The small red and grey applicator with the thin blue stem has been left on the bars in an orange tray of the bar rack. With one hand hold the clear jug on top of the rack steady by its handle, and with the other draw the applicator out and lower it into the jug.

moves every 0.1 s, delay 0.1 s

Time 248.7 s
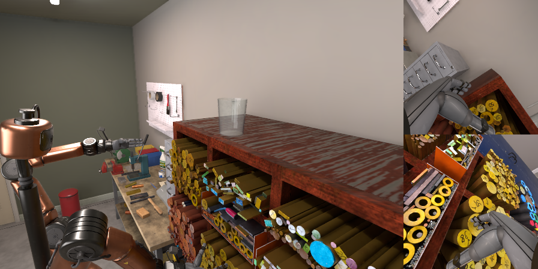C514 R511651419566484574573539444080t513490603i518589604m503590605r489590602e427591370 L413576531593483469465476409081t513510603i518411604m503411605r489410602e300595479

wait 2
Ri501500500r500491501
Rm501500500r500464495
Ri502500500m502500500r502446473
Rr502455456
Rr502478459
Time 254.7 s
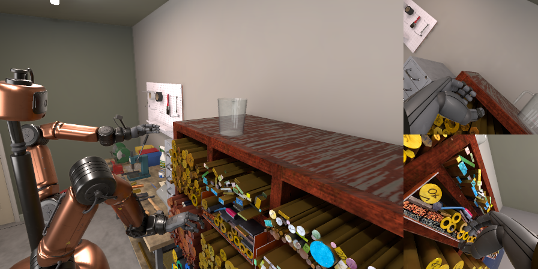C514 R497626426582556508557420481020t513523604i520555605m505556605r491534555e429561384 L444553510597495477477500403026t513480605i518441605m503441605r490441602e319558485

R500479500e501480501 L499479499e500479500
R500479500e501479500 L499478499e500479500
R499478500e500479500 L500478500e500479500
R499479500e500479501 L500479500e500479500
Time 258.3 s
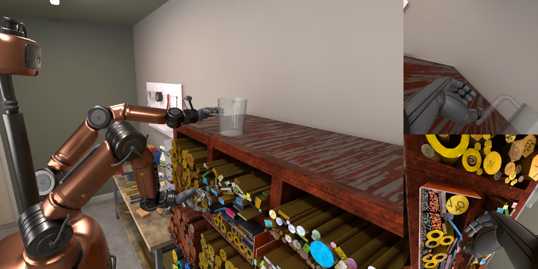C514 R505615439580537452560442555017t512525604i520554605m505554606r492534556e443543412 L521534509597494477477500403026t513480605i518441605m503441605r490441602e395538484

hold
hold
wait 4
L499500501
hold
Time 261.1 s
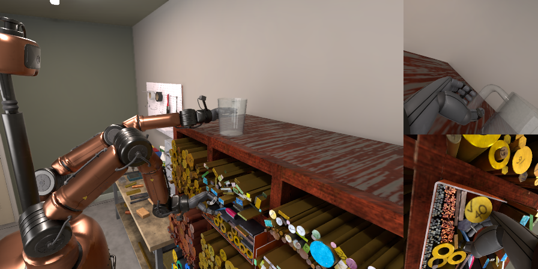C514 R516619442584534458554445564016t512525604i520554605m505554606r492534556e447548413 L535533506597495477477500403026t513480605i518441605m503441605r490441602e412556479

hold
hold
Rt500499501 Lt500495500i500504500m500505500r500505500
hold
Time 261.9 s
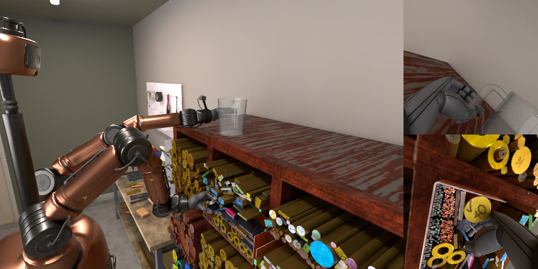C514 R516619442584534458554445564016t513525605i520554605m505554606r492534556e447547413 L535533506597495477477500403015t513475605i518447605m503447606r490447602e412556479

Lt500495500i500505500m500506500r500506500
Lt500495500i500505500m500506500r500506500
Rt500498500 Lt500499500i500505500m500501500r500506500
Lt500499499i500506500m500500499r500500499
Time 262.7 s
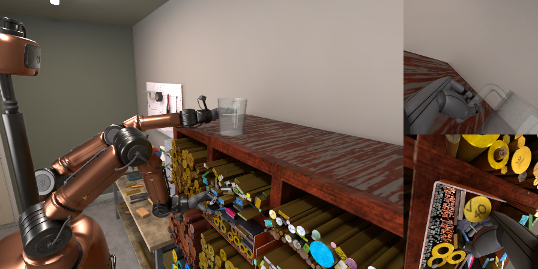C514 R516619442584534458554445564017t513525604i520554605m505554606r492534556e447547413 L535533506597495477477500403005t513472605i518454607m503454605r489454603e412556479

Li499506497
hold
hold
Rt500504500i500497500m500494499
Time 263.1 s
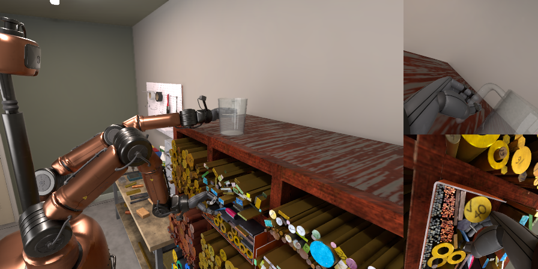C514 R516619442584534458554445564017t513524604i520554605m505554606r492534556e447548413 L535533506597495477477500403004t513470605i517454605m503454605r489454603e412556479

hold
Rt500504500i500497500
Rt500504500i500496500m500495500
Rt500504500
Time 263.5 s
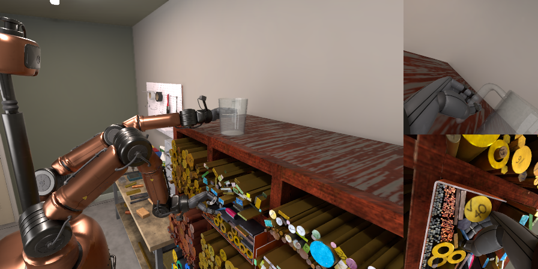C514 R516619441584534458554445564010t513528604i520551605m505549605r492534556e447548413 L535533506597495477477500403004t512471605i517454605m503454605r490454603e412556479

Rt500504500i500496500m500496500
Rt500499500i500496500m500501500
Ri500496501m500501500
Ri500496501
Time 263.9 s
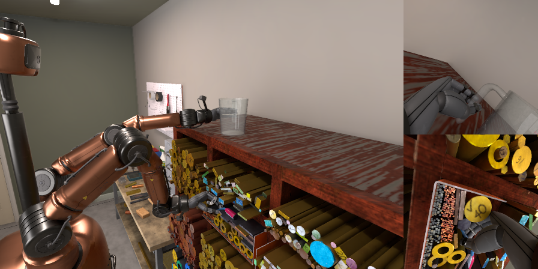C514 R516619442584534458554445564004t513530605i520547605m505547606r492534556e447548413 L535533506597495477477500403004t512471605i517454605m503454605r490454603e412556479

Rt500503499i500499499m500498499
Rt500508498i499498498m500496498r500500499
Rt501512497i499497498m500494498r500500497
hold
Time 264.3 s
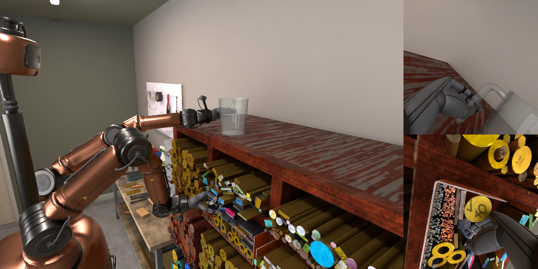C514 R516619442584534458554445564003t513530604i520544605m505547605r492534556e447548413 L535533506597495477477500403004t512471605i517454605m503454605r490454603e412556479

Ri499497499
Rr500500498
Rr500500498
Rr500500498
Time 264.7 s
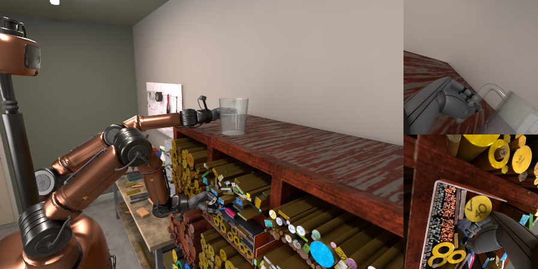C514 R516619441584534458554445564001t513531604i519543605m506546605r492534553e447548413 L535533506597495477477500403004t512471605i517454605m503454605r490454603e412556479

hold
Rr500500498
R499499501
hold
Rt500509497i500498499m499495497r500501498
R499499501
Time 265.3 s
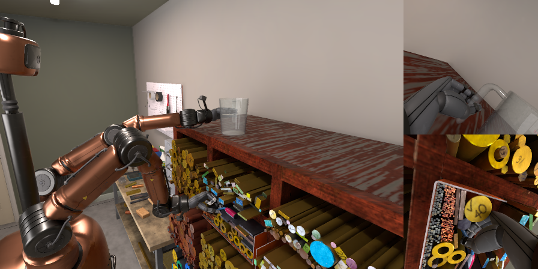C514 R516619442584534458554445564001t513531604i519543605m506546605r492534549e447548413 L535533506597495477477500403004t512471605i517454605m503454605r490454603e412556479

hold
hold
R498497501r500501499
R498495501 L499499500501501500500
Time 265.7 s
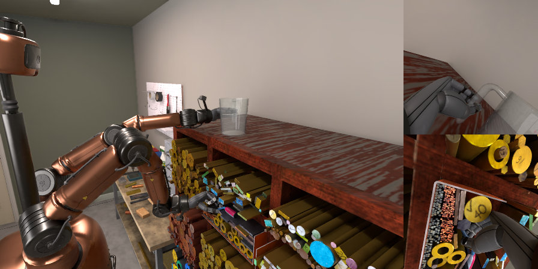C514 R516619442584534458554445564001t512531604i519543605m505546605r492535548e447548413 L535533506597495477477500403004t512471605i517454605m503454605r490454603e412556479

R497494500 L499499500501502500500
R496493499 L499499500501502500500
R495493498 L499499500500502500500
R495495497 L499499499500502500500
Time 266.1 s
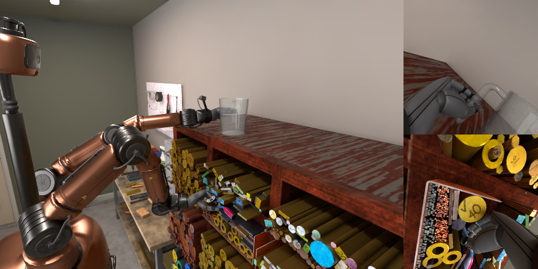C514 R515617442584534458554445564000t513532604i519544605m505546604r492536547e446546412 L535533506597495475475502403004t512471605i517454605m503454605r490455603e412556479

R495497496 L499499499501502500500
R496497496
R497498497 L499499500
hold
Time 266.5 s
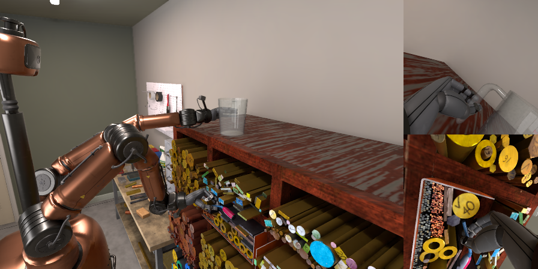C514 R513615441584534458554445564000t513532604i519544605m505546604r492536547e444544411 L535533505596496472473503404004t512471605i517454605m503454605r490455603e411555480

hold
hold
hold
hold
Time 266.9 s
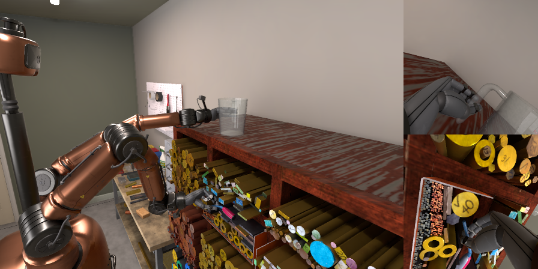C514 R513615440584534458554445564000t513532604i519544605m505546604r492536547e444544411 L535533505596496472473503404004t512471605i517454605m503454605r490455603e411555480

R500500499
hold
Lt501486496i500506498m501506498
hold
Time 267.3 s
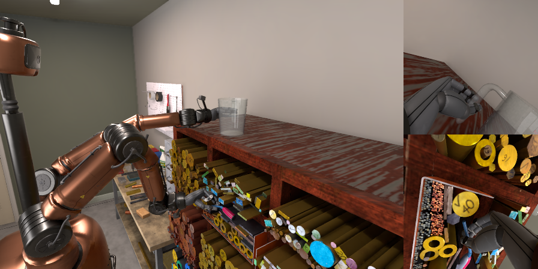C514 R513615440584534458554445564000t513532604i519544605m505546604r492536547e444544411 L535533505596496472473503404004t512471605i517454605m503454605r490455603e411555480

hold
R497499498502497498500
R495499496505493495500
R493499493507490493500 L499500499
R492499492508487492500e509506489
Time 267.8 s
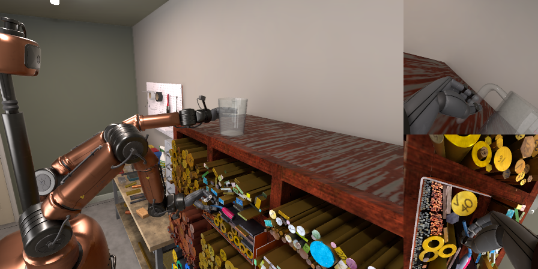C514 R512615440587532463549442565000t513532604i519544605m505546604r492536547e445544410 L535533505596496472473503404004t513471605i517454605m504454606r490455603e411555480

R491499491509486492500e511508488 L500500499e501500496
R492498491510486492500 Le501499496
R493498491510486492500
R494498491511486492500t499509497i500499500
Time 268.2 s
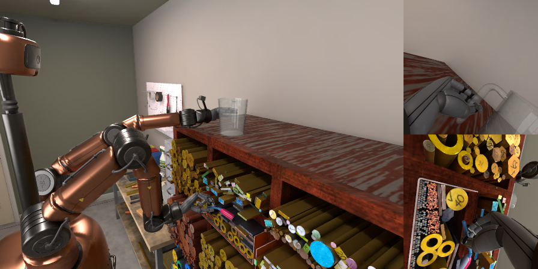C514 R509614437596525485529429564000t513532604i519544605m505546604r492536547e449547405 L535533505596496472472503404004t513471605i517454605m504455606r490455603e411555479

R494498491512486493500
R495497491512487494500
R496498492512488494500e516516474 L499500500
R497498492511488494500e519521452
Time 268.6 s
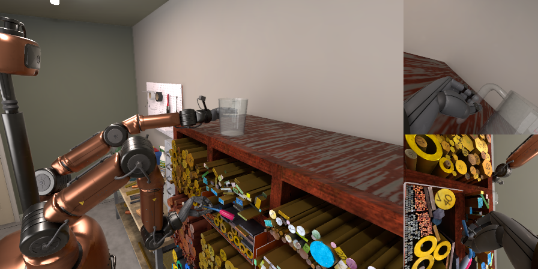C514 R507613434598515508508417554000t513533604i520545605m505546604r492536547e454552402 L535533505596496472472503404004t513471605i517454605m504455606r490455603e411555479

R498495491512488495500e516522445
R499492491514488495500e511521452
R498490492515489495500e507520461
R498489494515490496500e504518468
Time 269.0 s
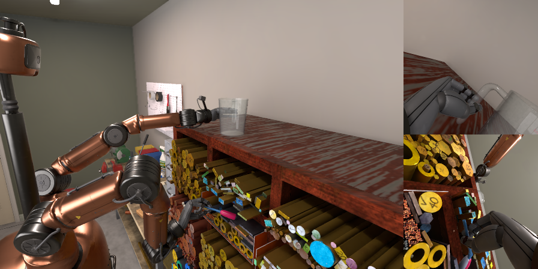C514 R505611431596504527493408538000t513533604i520545605m505546604r492536547e461561382 L535533505596496472472503404004t513471605i517454605m504455606r490455603e411555479

R499490496513491497500e503516475
R500492497511493497500e502513481
R499495498507496498500e501508488
hold
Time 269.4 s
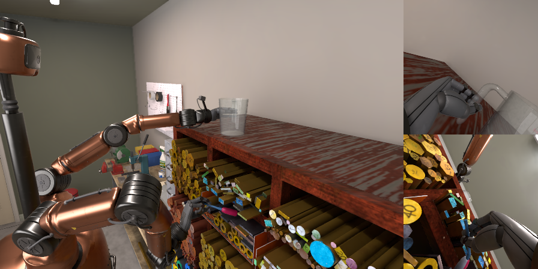C514 R505607429592493539485403518000t513533604i520545605m505546604r492536547e462568370 L535533505596496472472503404004t513471605i517454605m504455606r490455603e411555479

hold
hold
R500500500
Li500505498r500501499
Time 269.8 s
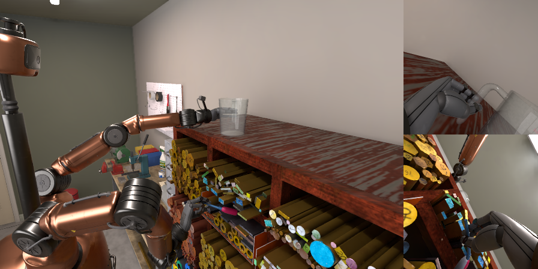C514 R505607429591491540484402515000t513533604i520545605m505546604r492536547e462569369 L535533505596496472473503404004t513471605i517454605m504455606r490455603e411555479

R500499500t498508497i499497498
R499496500500500502500
R499493499501500504500e495494491
R499490499502500506500t498507498i500498500m500496499e493493488
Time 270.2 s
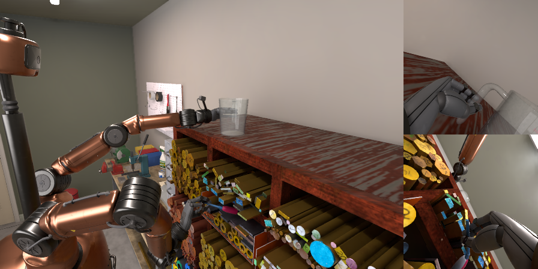C514 R505606429591493540486402515000t513533604i519544604m505546604r492536547e462568369 L535533505596496472473503404004t513471605i518454605m504455606r489455602e411555479

R499488499502500506500t498504498i500499500m500497499e492491489
R498489499502500505500e493491490
R499492499502500504500m500496498r500500501e495494492
hold
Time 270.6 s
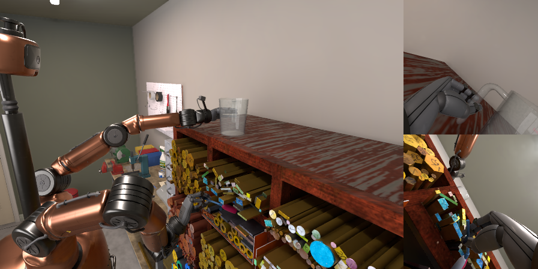C514 R505602428592499539494401512000t512533604i520544605m505546605r492536547e459565364 L535533505596496472473503404004t513471605i518454605m504455606r489455602e411555479

Lm500506497r500501500
hold
hold
R501503502495501499500e500502496
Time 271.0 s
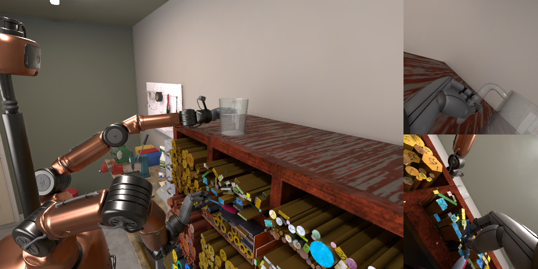C514 R505601428592500540495401511000t512533603i520544605m506546605r492536548e458564363 L535533505596496472472503404004t513471605i518454605m503455605r489455603e411555479

R503508503489502497500e500504494
R504511504485503496500e500502498
R505512505483504495500
R504511506482504495500
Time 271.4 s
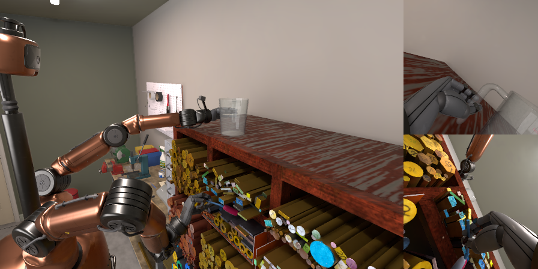C514 R506605429593503536492404528000t512533603i520544605m506546605r492536548e458565362 L535533505596496472473503404004t513471605i518454605m503455605r489455603e411555479

R502510505482503496500
R501509505483503496500
R501509504483504495500t500505499m499495498
R502509504483504495500
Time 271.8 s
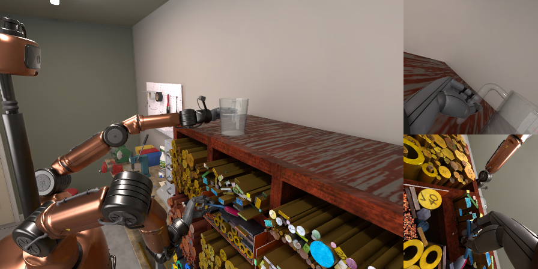C514 R508610431595505530488416553000t512533603i520544605m506546605r492536548e458563365 L535533505596496472473503404004t513471605i518454605m503455605r489455603e411555479

R502510504482504496500
R502510503482504496500
R502510501483504496500
R502510501483504495500
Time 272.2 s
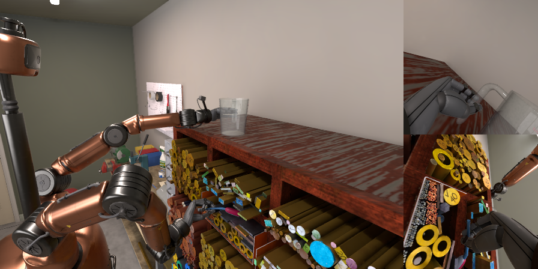C514 R509614432597506523487434574000t513533604i520544605m505546605r492536548e457560368 L535533505596496472473503404004t513471605i518454605m503455605r489455603e411555479

R502510501483503495500
R503509500485503496500
R502507500487503497500
R501505500490502498500
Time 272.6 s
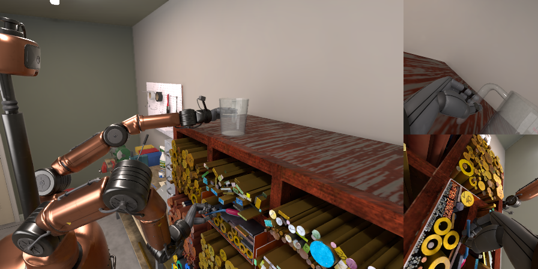C514 R510618432599504517487454588000t513533604i520544605m505546605r492536548e457558370 L535533505596496472473503404004t513471605i518454605m503455605r489455603e411555479

R500504500493502499500
R500502500496501499500
hold
hold
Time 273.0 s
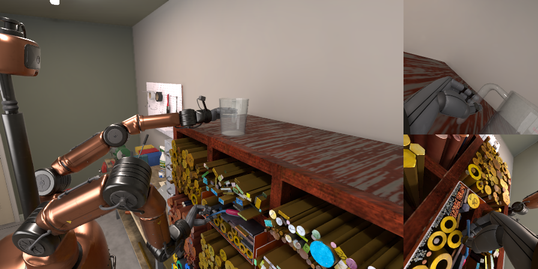C514 R511620432599504514488462592000t513533604i520544605m505546605r492536548e456557371 L535533505596496472473503404004t513471605i518454605m503455605r489455603e411555479

Rt499504499i500499500m500497499
Rt500501500m500499500
Rt500499500i500501500m500501500
Rt500497500i500503500m500503500
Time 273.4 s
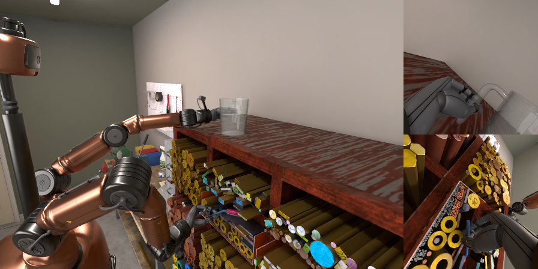C514 R511620432599504514488462592001t513532604i520544605m505546606r492536548e456557371 L535533505596496472473503404004t513471605i518454605m503455605r489455603e411555479

Rt500495500i500506500m500505500
Rt499492500i500509501m500508500r500499503
Ri500507500m500506500r500499504
Rt500496500i500505500r500499505
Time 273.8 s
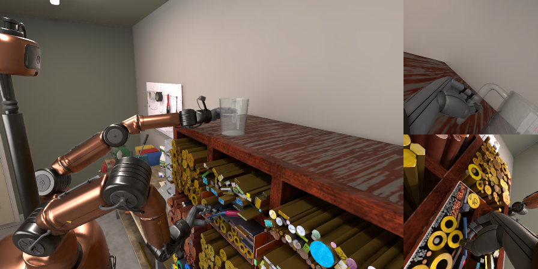C514 R511620432599504514488462592013t513526604i520551605m505552605r492535549e456557371 L535533505596496472473503404004t513471605i518454605m503455605r489455603e411555479

Rt500499500r500499504
Rr500499504
hold
hold
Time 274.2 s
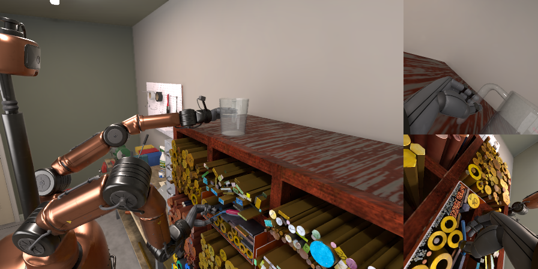C514 R511620432599504514488462592018t513524604i520554605m505554605r492534555e456557371 L535533505596496472473503404004t513471605i518454605m503455605r489455603e411555479

R499500500502496503500
R498500500504492506500
R498500499506490507500
R498501499506489508500
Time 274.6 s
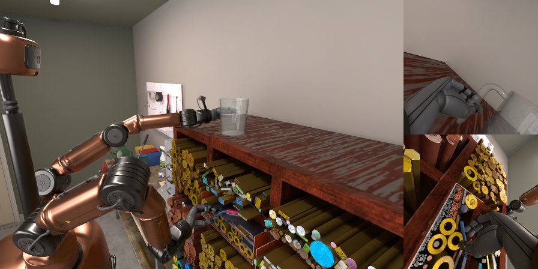C514 R510620433597509522484458589018t513524604i520554605m505555605r492534555e456556370 L535533505596496472473503404004t513471605i518454605m503455605r489455603e411555479

R498502499506488509500
R497501499506487509500
R498501499506487509500
R498501499506488508500
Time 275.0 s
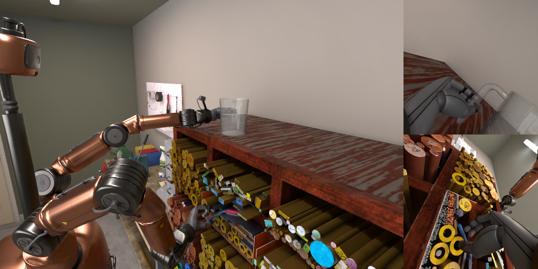C514 R509621432590518540475447581018t513524604i520554605m505555605r492534555e455556367 L535533505596496472473503404004t513471605i518454605m503455605r489455603e411555479

R498501500505490507500
R498501500505491506500
R499501500504493505500
R499501500502495504500
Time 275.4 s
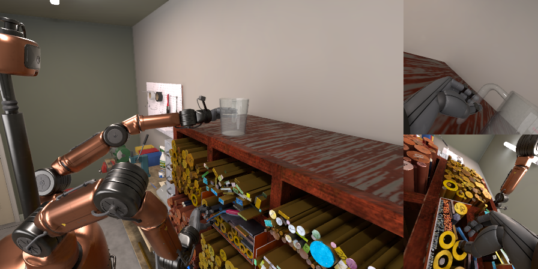C514 R508622433581523554469438572018t513524604i520554605m505555605r492534555e455558365 L535533505596496472473503404004t513471605i518454605m503455605r489455603e411555479

R499500500502496503500
R499500500502497502500
hold
R500499499
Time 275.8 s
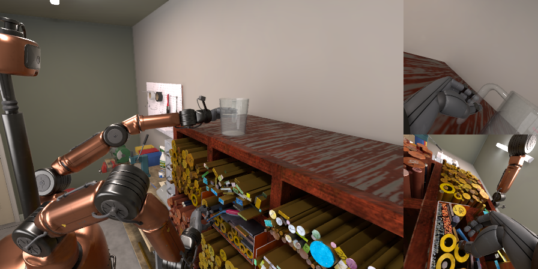C514 R508623433577525559468435569018t513524604i520554605m505555605r492534555e455559365 L535533505596496472473503404004t513471605i518454605m503455605r489455603e411555479

hold
hold
R499499501494504503500
R500499501489508506500
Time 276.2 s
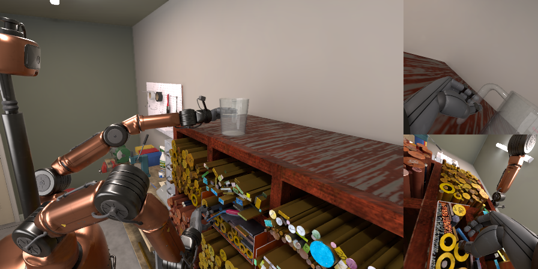C514 R508623433577526558469436570018t513524604i520554605m505555605r492534555e455559364 L535533505596496472473503404004t513471605i518454605m503455605r489455603e411555479

R499498502487510508500
R498499502487510508500
R499499501488509507500
R500499500490507505500
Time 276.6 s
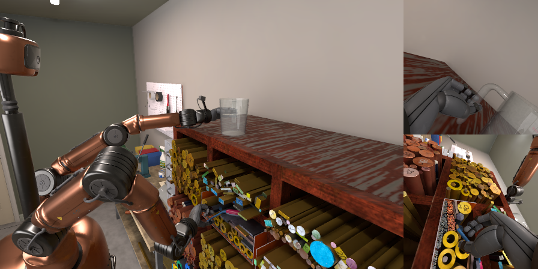C514 R508623433580544540487447584018t513524604i520554605m505555605r492534555e449549367 L535533505596496472473503404004t513471605i518454605m503455605r489455603e411555479

R500499500493505504500
R500499501495504503500
hold
hold
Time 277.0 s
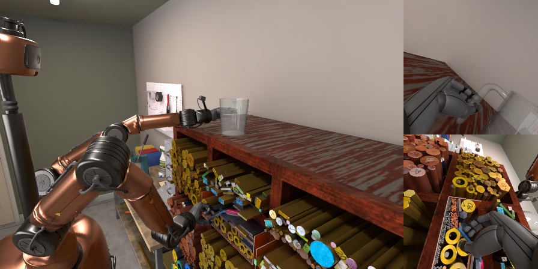C514 R509623432580552529496455589018t513524604i520554605m505555605r492534555e445543369 L535533505596496472473503404004t513471605i518454605m503455605r489455603e411555479

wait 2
Rt500505500i500496500m500495500
hold
Ri500496500m500495500
Rt500504500i500496500m500495500 Lt500485495i500504499m500507497
